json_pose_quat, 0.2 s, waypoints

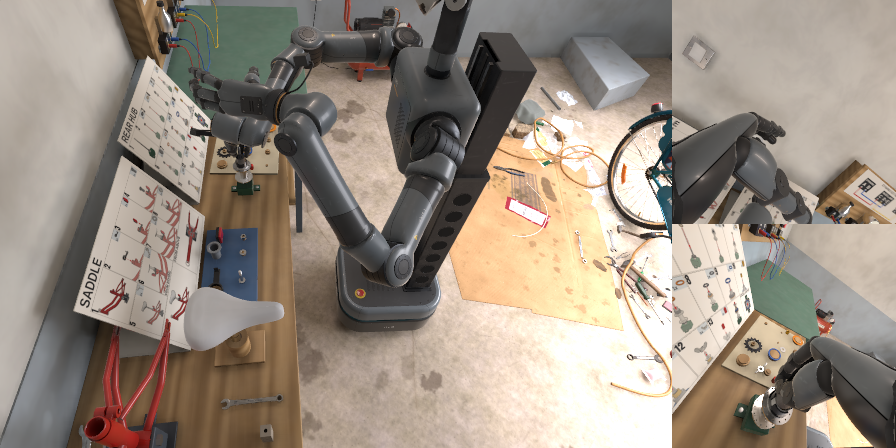R 598 -7 948, 8 -1 -100, -13 -99 0, 0, tips 21 49 119, 24 58 124, 6 61 125, -13 54 121. L 550 168 1320, 39 -91 -16, -92 -38 -8, 96, tips 17 13 122, 29 -106 123, 6 -107 125, -18 -107 121. Base. Camera 404 876 1754, -9 -60 -79, -100 6 7
{"right": {"position": [0.598, -0.007, 0.948], "rotation": [0.001, 0.997, -0.068, 0.042], "gripper": 0.000, "thumb": [0.021, 0.049, 0.119], "index": [0.024, 0.058, 0.124], "middle": [0.006, 0.061, 0.125], "ring": [-0.013, 0.054, 0.121]}, "left": {"position": [0.550, 0.168, 1.320], "rotation": [0.334, 0.617, -0.447, 0.555], "gripper": 0.096, "thumb": [0.017, 0.013, 0.122], "index": [0.029, -0.106, 0.123], "middle": [0.006, -0.107, 0.125], "ring": [-0.018, -0.107, 0.121]}, "base": [0.000, 0.000, 0.000]}

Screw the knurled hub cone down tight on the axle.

{"right": {"position": [0.594, -0.003, 0.949], "rotation": [-0.002, 0.997, -0.066, 0.040], "thumb": [0.022, 0.069, 0.108], "index": [0.023, 0.040, 0.117], "middle": [0.006, 0.050, 0.120], "ring": [-0.013, 0.048, 0.119]}, "left": {"position": [0.548, 0.169, 1.321]}}
